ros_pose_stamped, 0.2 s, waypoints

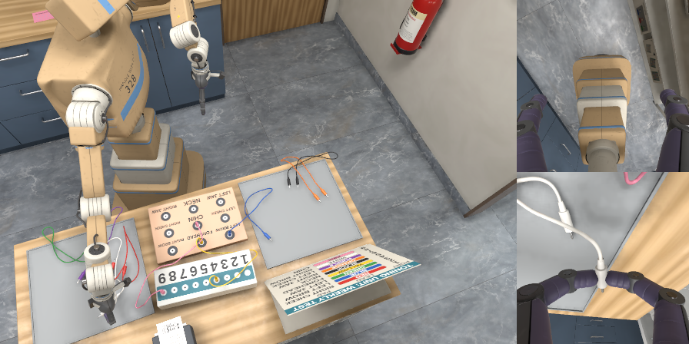R 81 -806 71, -20 -26 -94, 63 -77 8, 6, tips 0 -13 129, 0 10 130. L 347 -18 187, 0 0 -100, 0 -100 0, 126, tips 0 75 146, 0 -74 147. Base. Camera 520 -963 1310, 3 48 -88, 100 0 3
right_pose: {position: {x: 0.0809, y: -0.8060, z: 0.0713}, orientation: {x: 0.931, y: 0.323, z: -0.140, w: 0.093}}
right_gripper: {position: 0.0062}
right_thumb: {thumb_x: 0.0000, thumb_y: -0.0127, thumb_z: 0.1293}
right_index: {index_x: 0.0000, index_y: 0.0100, index_z: 0.1301}
left_pose: {position: {x: 0.3472, y: -0.0182, z: 0.1875}, orientation: {x: -1.000, y: 0.000, z: 0.001, w: 0.001}}
left_gripper: {position: 0.1261}
left_thumb: {thumb_x: 0.0000, thumb_y: 0.0746, thumb_z: 0.1460}
left_index: {index_x: 0.0000, index_y: -0.0740, index_z: 0.1466}
base: {forward: 0.0000, left: 0.0000, turn_left: 0.000}

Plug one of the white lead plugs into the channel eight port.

right_pose: {position: {x: 0.0808, y: -0.8050, z: 0.0999}, orientation: {x: 0.950, y: 0.224, z: -0.091, w: 0.200}}
right_gripper: {position: 0.0000}
right_thumb: {thumb_x: 0.0000, thumb_y: -0.0052, thumb_z: 0.1248}
right_index: {index_x: 0.0000, index_y: -0.0040, index_z: 0.1211}
left_pose: {position: {x: 0.3469, y: -0.0182, z: 0.1874}, orientation: {x: -1.000, y: 0.000, z: 0.000, w: 0.000}}
base: {forward: 0.0000, left: 0.0001, turn_left: 0.000}
